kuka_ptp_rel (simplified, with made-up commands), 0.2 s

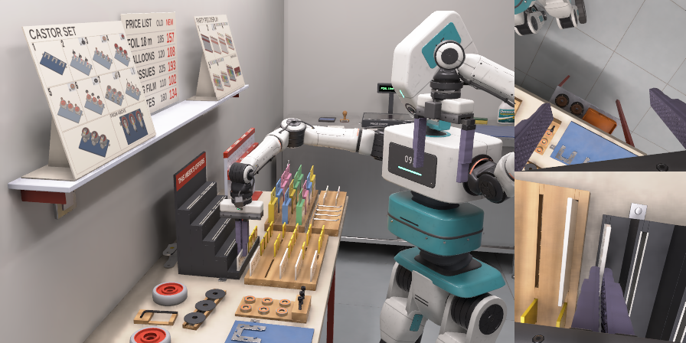R joints 99 38 -114 73 -77 75 -19, 561 -280 60, 0 0 -100, 78 -63 0, 4. L joints 163 49 -122 93 -44 115 -139, 330 300 444, 0 0 -100, 0 100 0, 128. Torso joints 383. Base. Camera 1277 1257 807, -43 -86 -27, -89 45 -1

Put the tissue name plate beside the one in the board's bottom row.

R: PTP_REL {A1 0.01, A2 -0.08, A3 -0.01, A4 -0.04, A5 0.03, A6 0.08, A7 0.02}
R: GRIP(21.9)
